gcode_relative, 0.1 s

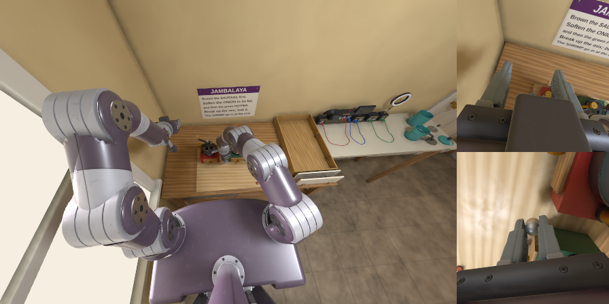R 500 -27 944, 1 0 -100, 92 38 0, 20. L 536 217 1297, 82 5 -57, 6 -100 0, 60. Base. Camera 12 -6 1844, 52 -5 -85, -10 -100 0

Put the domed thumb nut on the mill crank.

T1 G91 G1 X-0.2 Y0.1 Z18.1 A0.1 B-0.1 C9.1 S7.5
